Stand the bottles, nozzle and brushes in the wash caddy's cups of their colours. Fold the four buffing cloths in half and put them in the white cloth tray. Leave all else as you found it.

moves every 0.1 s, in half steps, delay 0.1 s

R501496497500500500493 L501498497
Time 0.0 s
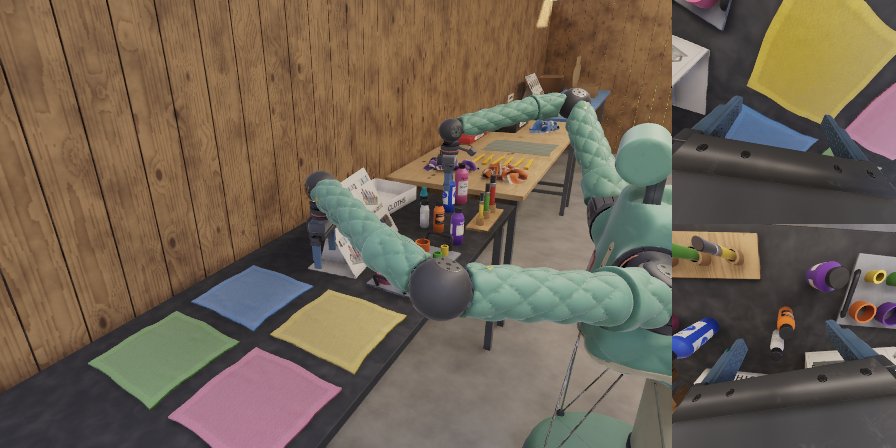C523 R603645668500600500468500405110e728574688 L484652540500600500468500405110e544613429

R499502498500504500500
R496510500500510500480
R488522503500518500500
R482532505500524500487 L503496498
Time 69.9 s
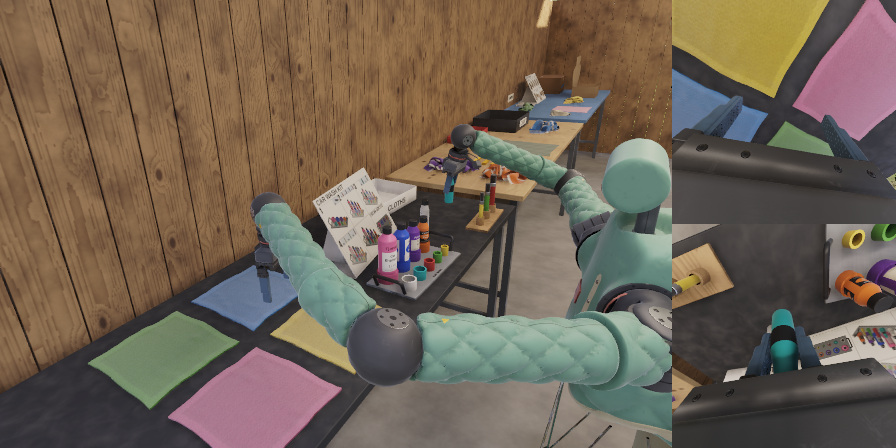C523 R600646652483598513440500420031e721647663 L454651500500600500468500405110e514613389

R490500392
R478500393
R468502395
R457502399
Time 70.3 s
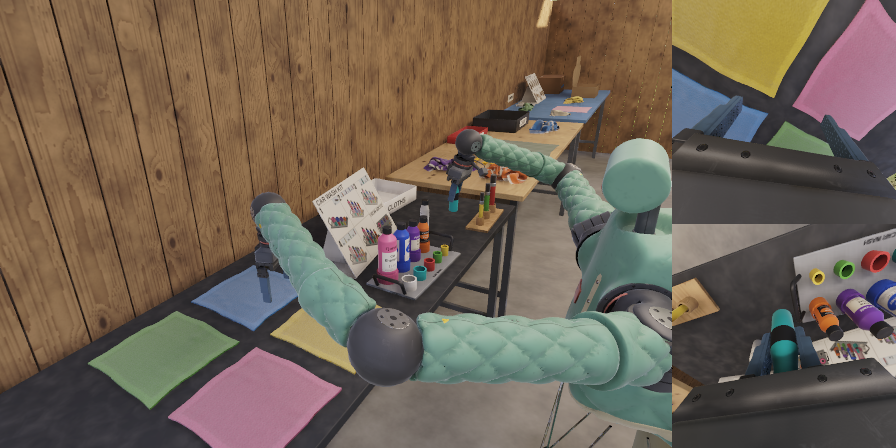C523 R598646630484598513440500420031e717639664 L454652500500600500468500405110e514613389

R450504404e428412506
R443504408e418408503
R439506413e411410498
R435504411e400406493
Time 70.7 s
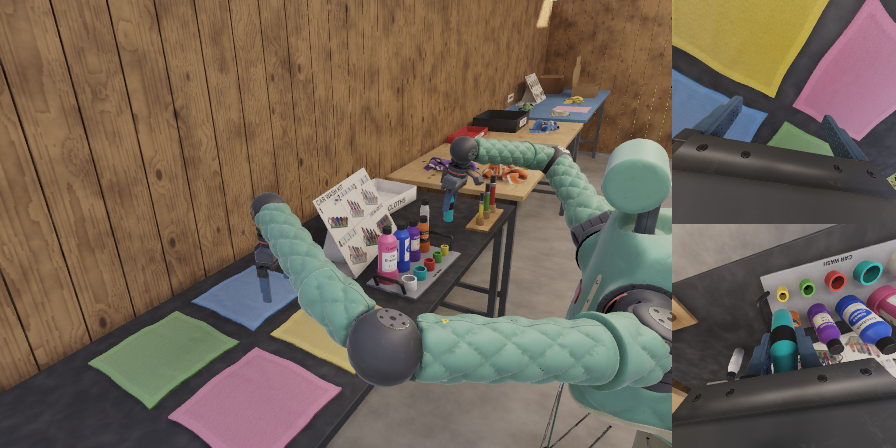C523 R588647611484598513440500420031e704622665 L454652500500600500468500405110e514613389

R436504413e396412486
R435504411e392412480
R435506411e388418474
R435508411e385426469
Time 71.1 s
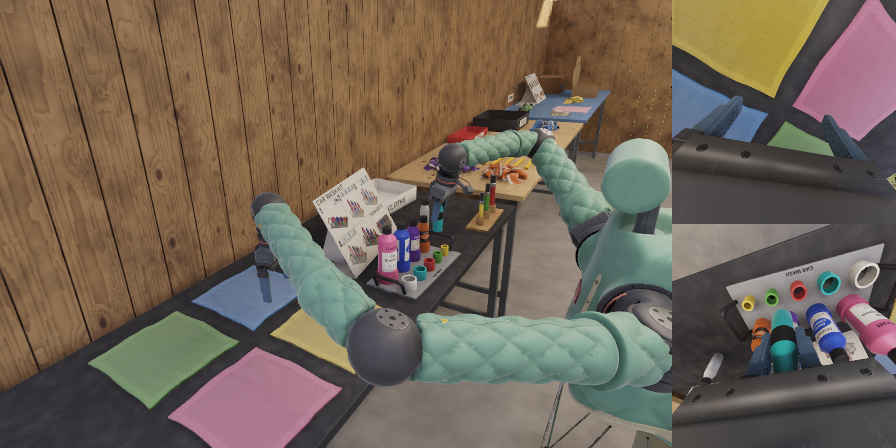C523 R575649594484598513440500420031e684603662 L454652500500600500468500405110e514613389

R439514416e387440468
R444538429
R457560449
R476574470
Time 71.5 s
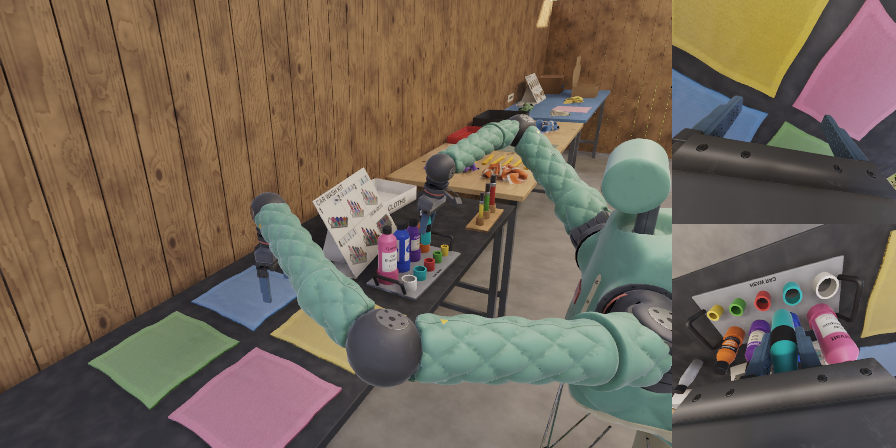C523 R562653577484598513440500420031e663590656 L454652500500600500468500405110e514612389

R491570489e458522501
R499554498e473528506
R500538500
R501518497
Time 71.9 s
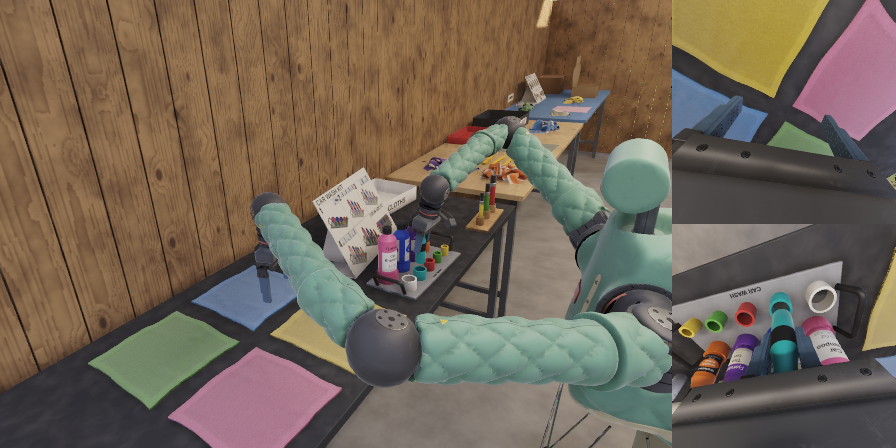C523 R559667574484598512440500420031e655592656 L454652500500600500468500405110e514612389

R501506497
hold
hold
hold
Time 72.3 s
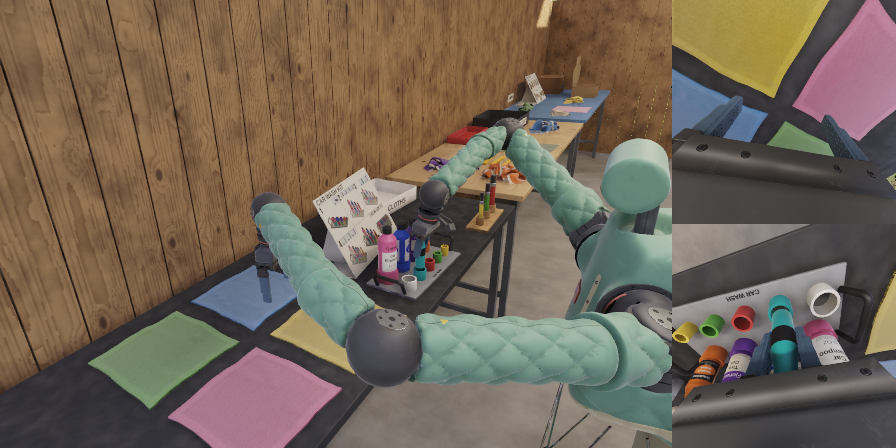C523 R558670574483598512440500420031e655593656 L454652500500600500468500405110e514612389

hold
hold
R502498499
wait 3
R502498499
R503502501
R503506501
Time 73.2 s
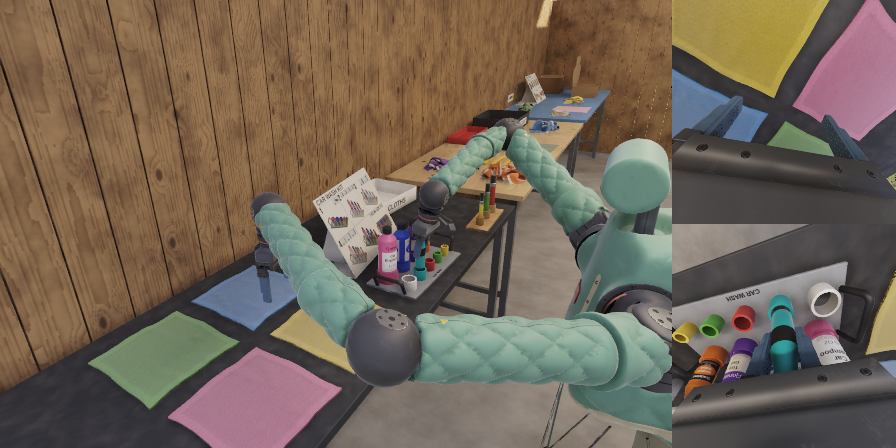C523 R558670574483598512440500420031e655593656 L454652500500600500468500405110e514612389

R502508499
R501510497e487494494
R502508496e487486491
R503508498e487486491
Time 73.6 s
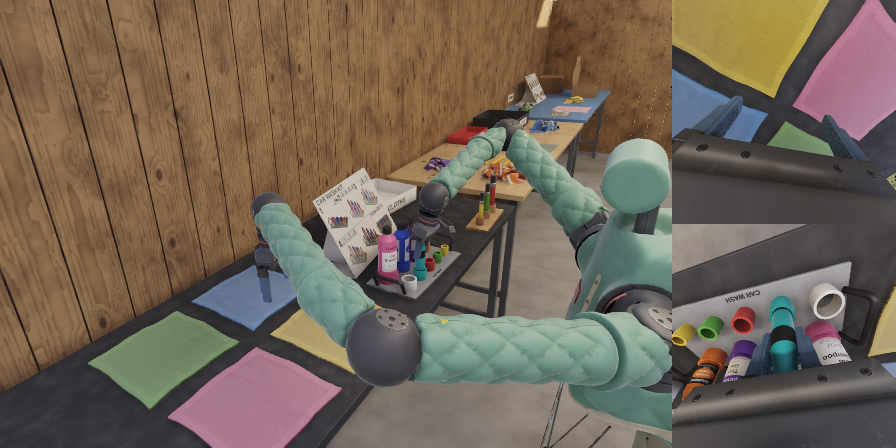C523 R559673575483598512440500420031e655593656 L454652500500600500468500405110e514612389

R502508499e486490493
R502508499e488496496
R501508497
R501508497
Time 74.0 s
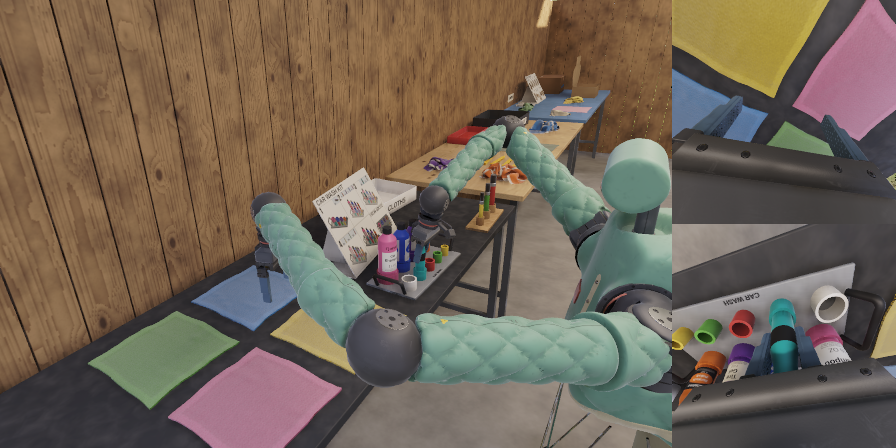C523 R559675575483598512440500420031e654591655 L454652500500600500468500405110e514612389

R501508497
R502508499
R502508499
R501508497
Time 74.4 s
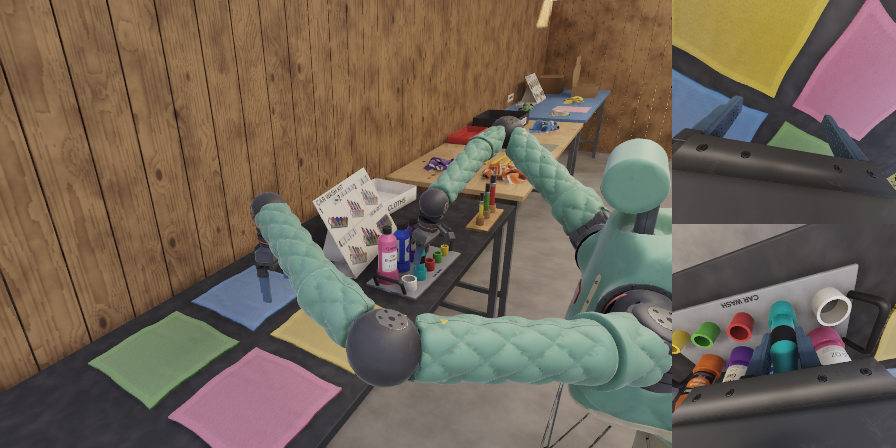C523 R559677575484598512440500420031e654591655 L454652500500600500468500405110e514612389

R502508496
R502508496
R502508499
R502508499
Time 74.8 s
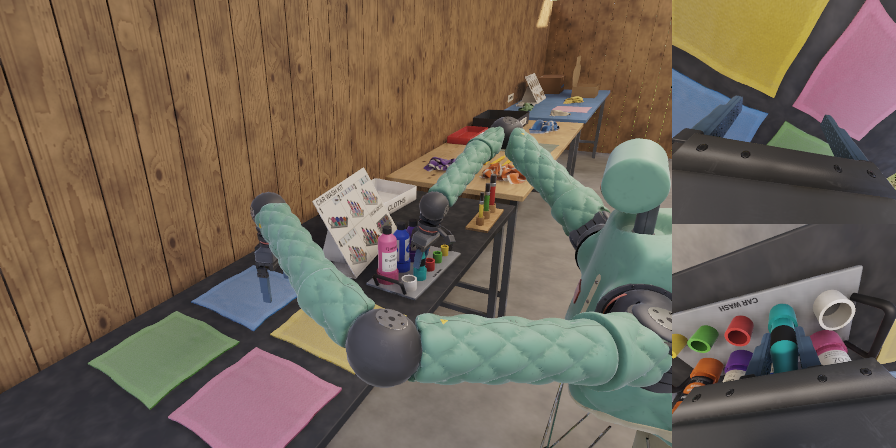C523 R559680575483598512440500420031e653592655 L454652500500600500468500405110e514612389

R502506499
hold
hold
hold
R502498499
